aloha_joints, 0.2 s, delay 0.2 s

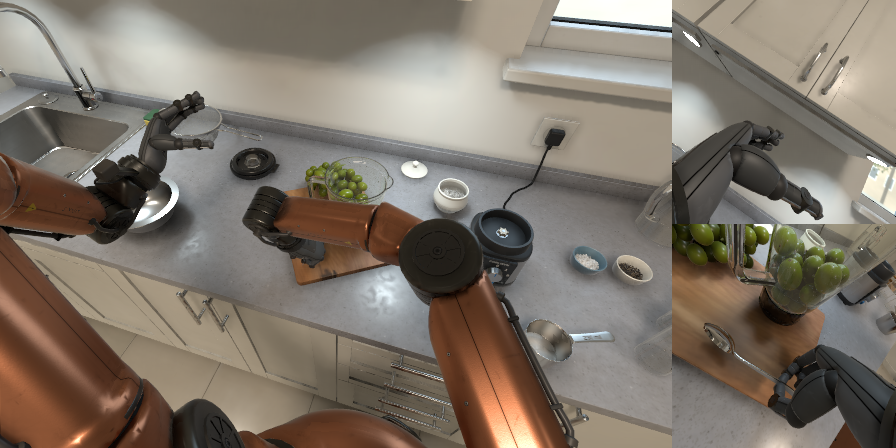R joints -22 87 49 67 93 -87 -23, 452 225 34, 4 35 -94, 36 -88 -31, 0, tips 15 32 90, 16 41 91, 5 38 53, -8 36 47. L joints 50 18 2 115 111 84 -77, 463 383 351, 57 -81 13, -74 -58 -34, 81, tips 13 10 103, 18 -89 104, 3 -89 105, -11 -90 102. Torso joints 184. Camera 55 23 660, 63 19 -76, 29 -96 0
[0.865, 0.312, 0.035, 2.011, 1.934, 1.459, -1.348, 1.00, 0.013, 0.010, 0.103, 0.018, -0.089, 0.104, 0.003, -0.089, 0.105, -0.011, -0.090, 0.102, -0.387, 1.510, 0.856, 1.166, 1.616, -1.526, -0.406, 0.00, 0.015, 0.032, 0.090, 0.016, 0.041, 0.091, 0.005, 0.038, 0.053, -0.008, 0.036, 0.047, 0.184]

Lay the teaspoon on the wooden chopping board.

[0.865, 0.312, 0.035, 2.011, 1.934, 1.459, -1.348, 1.00, 0.013, 0.010, 0.103, 0.018, -0.089, 0.104, 0.003, -0.089, 0.105, -0.011, -0.090, 0.102, -0.382, 1.533, 0.836, 1.152, 1.585, -1.487, -0.418, 0.00, 0.017, 0.042, 0.085, 0.018, 0.030, 0.083, 0.005, 0.038, 0.053, -0.008, 0.036, 0.047, 0.184]
